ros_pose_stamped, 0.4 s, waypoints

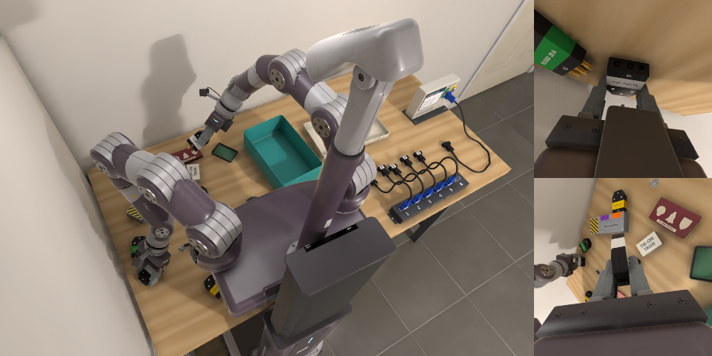R 476 66 1011, -4 62 -79, 66 -58 -49, 23. L 187 384 822, -20 44 -88, -90 -43 0, 49. Base. Camera -315 307 2044, 46 -30 -84, -45 -89 7
right_pose: {position: {x: 0.4757, y: 0.0663, z: 1.0110}, orientation: {x: -0.883, y: -0.337, z: -0.098, w: 0.313}}
right_gripper: {position: 0.0227}
left_pose: {position: {x: 0.1873, y: 0.3838, z: 0.8218}, orientation: {x: -0.818, y: 0.518, z: 0.208, w: 0.135}}
left_gripper: {position: 0.0491}
base: {forward: 0.0000, left: 0.0000, turn_left: 0.000}

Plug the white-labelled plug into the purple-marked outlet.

right_pose: {position: {x: 0.4758, y: 0.0659, z: 1.0112}, orientation: {x: -0.882, y: -0.338, z: -0.098, w: 0.314}}
right_gripper: {position: 0.0000}
left_pose: {position: {x: 0.1875, y: 0.3835, z: 0.8227}, orientation: {x: -0.818, y: 0.518, z: 0.207, w: 0.137}}
left_gripper: {position: 0.0651}
base: {forward: 0.0004, left: 0.0004, turn_left: 0.000}
